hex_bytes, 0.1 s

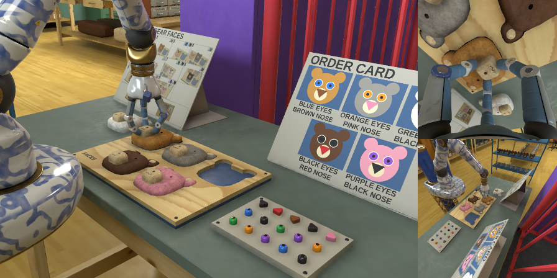R -168 423 1098, 0 100 0, -96 0 29, 37, tips 0 -28 146, 23 13 146, -23 13 146. Base. Camera 488, 0 38 92, 100 0 0

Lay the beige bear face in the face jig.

7FF7FE820800800800D87800800800800800800800800800800800800
